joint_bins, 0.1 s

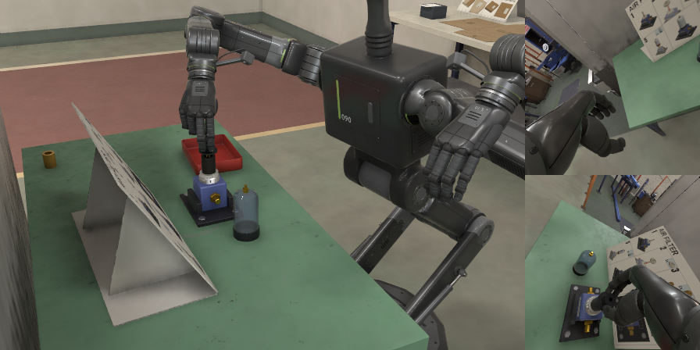R joints 123 41 -97 105 -78 57 -168, 497 -67 166, 0 0 -100, 59 81 0, 20, tips 14 28 124, 24 62 126, 6 63 125, -10 43 56, -22 42 51. L joints 18 81 44 115 89 -108 19, 350 458 242, 0 0 -100, -100 0 0, 52, tips 15 -13 124, 21 -80 125, 4 -80 125, -12 -81 122, -28 -83 109. Torso joints 183. Base. Camera 1032 918 652, -51 -73 -45, -82 57 0

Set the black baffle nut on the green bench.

130 128 130 126 131 131 127 14 128 128 129 128 128 128 128 128 128 128 128 128 128 128 128 128 128 128 128 128 128 128 139 128 128 128 128 128 128 128 128 128 128 128 128 128 128 128 128 128 128 128
